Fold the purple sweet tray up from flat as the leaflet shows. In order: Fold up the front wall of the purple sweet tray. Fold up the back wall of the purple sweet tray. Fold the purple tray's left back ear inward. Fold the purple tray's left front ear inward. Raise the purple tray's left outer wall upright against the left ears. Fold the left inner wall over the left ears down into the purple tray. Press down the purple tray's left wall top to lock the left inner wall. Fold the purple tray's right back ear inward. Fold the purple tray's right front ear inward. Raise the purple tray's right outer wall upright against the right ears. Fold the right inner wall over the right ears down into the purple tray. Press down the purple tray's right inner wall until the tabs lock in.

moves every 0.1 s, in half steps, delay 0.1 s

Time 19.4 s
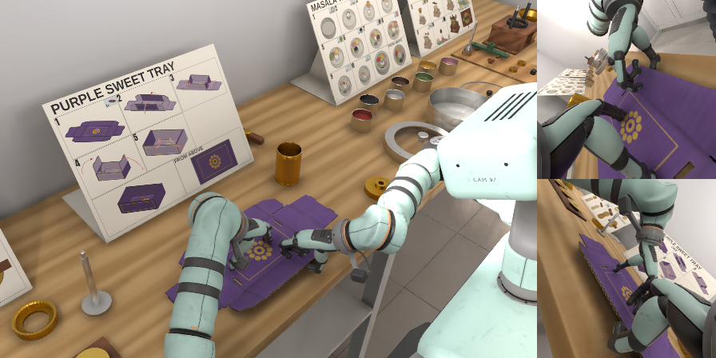C540 R527691415475596510411473535020t515517591i514561592m505536562e604659463 L504693421493599510431502428081t513511602i518411604m504410605e485675335

R494468559500512500500t498502499
R486476564500512500500t497502499 Lm504505502
R480490562500512500500t496503499
R475500553500512500500 Lt504496500
R474508541500510500500t495504499
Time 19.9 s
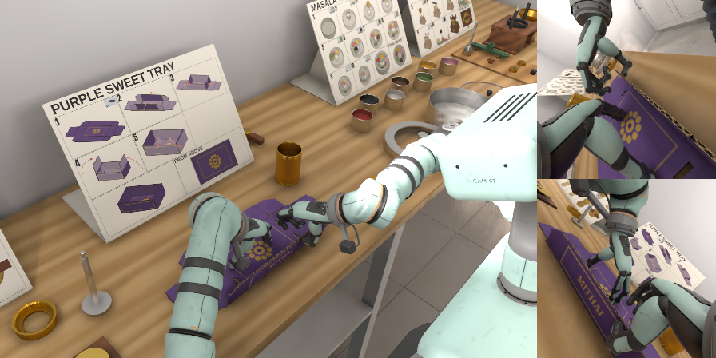C540 R525684429475596513415472545020t516516591i514561592m505536562e608652466 L504693421493599510431502428081t513511602i518411604m503410605e485675335

R479508530502510500500
R490506517502512500500t496504499 Lm504506502
R491496515498508496500t498504499 Lt504495501
R482480524493498489500
R475474531490488483500t500503499 Lt504494502
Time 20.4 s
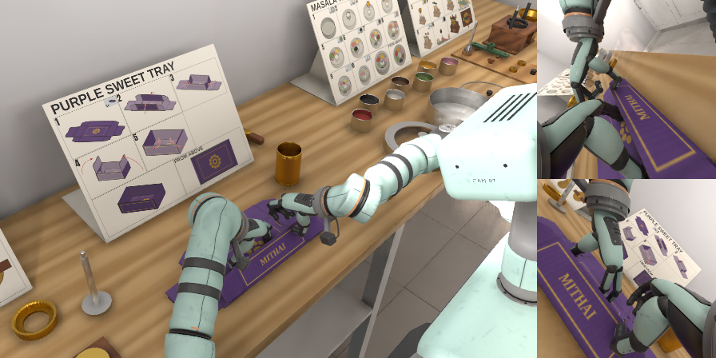C540 R520685435478596515420473553019t512517590i514561592m505536562e606653466 L504693421493599510431502428081t513511601i518411604m503410605e485675335

R473486531490480479500 Lt504493502
R473496531490478479500t502499500
R471500535490478477500t502498501 Lt504492502m503506503
R467504536490476477500
R465508532490476479500
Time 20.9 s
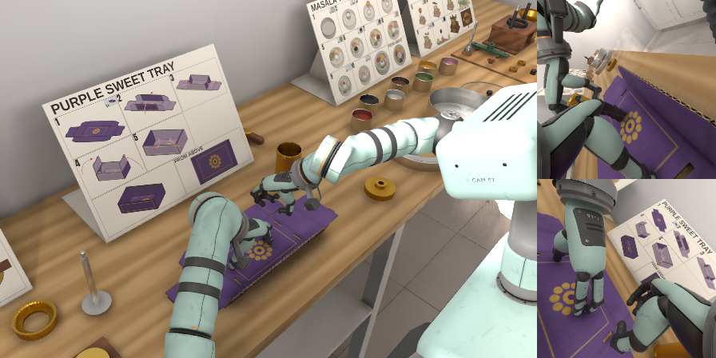C540 R513682443497600504408495540017t513519590i514561592m505536562e603645466 L504693421493599510431502428081t513512602i518411604m504410605e485675335

R461512528490476479500
R453520527494474479500
R450524523496474480500
R457522516498480484500
R471516509499486492500
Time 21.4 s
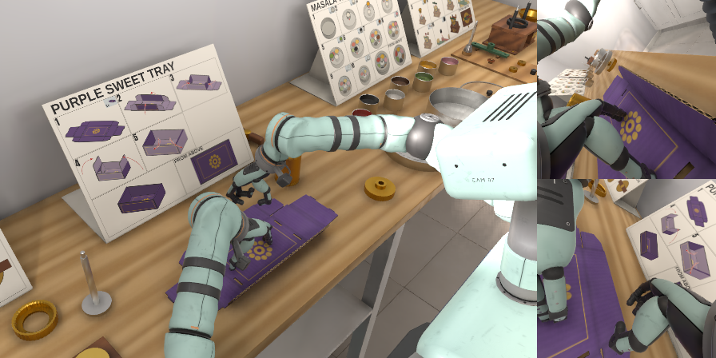C540 R502687451518598497403518516018t513518590i514561592m505536562e589645461 L504693421493599510431502428081t513511602i518411604m503410605e485675335

R486508503500494498500 Lm503507503
R498502502
R502500502502500500500
hold
hold
